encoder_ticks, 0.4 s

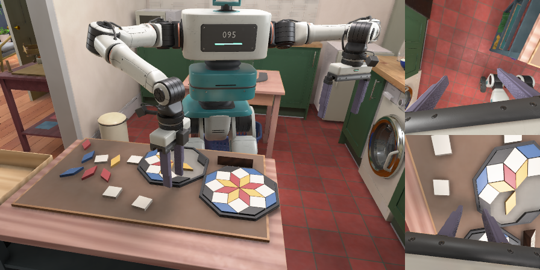R joints 98 35 -113 82 -81 73 -13, 530 -213 58, 0 0 -100, -84 54 0, 51. L joints 114 81 -106 123 -82 95 -127, 350 360 166, 0 0 -100, 20 -98 0, 128. Torso joints 256. Base. Camera 1180 -199 545, -88 9 -48, 10 100 1
3158,2445,766,2986,1129,2877,1905,51,3349,2972,842,3447,1111,3124,604,128,256,0,0,2048

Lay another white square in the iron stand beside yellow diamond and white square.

3123,2453,765,2809,1157,2879,1667,51,3347,2972,841,3447,1109,3122,603,128,257,0,0,2048
